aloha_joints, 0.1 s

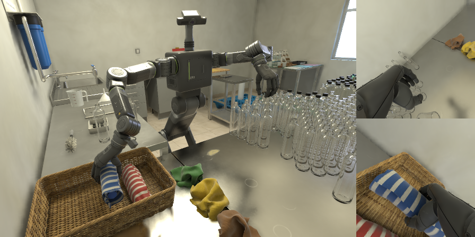R joints 84 76 -113 69 56 -66 104, 379 -715 117, 0 -4 -100, -6 -100 4, 47, tips 20 12 124, 21 75 125, 4 73 126, -13 74 122, -28 75 109. L joints 98 23 -84 93 66 -78 59, 537 16 353, 0 0 -100, -98 22 0, 31, tips 15 -24 124, 21 -70 125, 4 -70 125, -13 -70 122, -28 -72 110. Torso joints 362. Base. Camera 1037 -816 604, -77 52 -38, 57 82 -4
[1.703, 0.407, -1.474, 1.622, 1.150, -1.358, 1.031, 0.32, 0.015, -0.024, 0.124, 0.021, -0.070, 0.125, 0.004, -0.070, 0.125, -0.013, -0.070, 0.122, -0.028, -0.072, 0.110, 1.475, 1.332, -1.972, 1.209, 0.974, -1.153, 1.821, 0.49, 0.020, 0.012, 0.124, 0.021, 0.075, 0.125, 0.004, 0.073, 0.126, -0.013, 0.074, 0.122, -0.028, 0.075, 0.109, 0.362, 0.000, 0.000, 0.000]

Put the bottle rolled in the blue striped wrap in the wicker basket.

[1.703, 0.408, -1.474, 1.624, 1.150, -1.358, 1.031, 0.32, 0.015, -0.024, 0.124, 0.021, -0.070, 0.125, 0.004, -0.070, 0.125, -0.013, -0.070, 0.122, -0.028, -0.072, 0.110, 1.480, 1.335, -1.970, 1.215, 0.972, -1.162, 1.819, 0.34, 0.018, 0.047, 0.116, 0.021, 0.055, 0.122, 0.004, 0.062, 0.122, -0.013, 0.070, 0.121, -0.028, 0.074, 0.109, 0.362, 0.000, 0.000, 0.000]
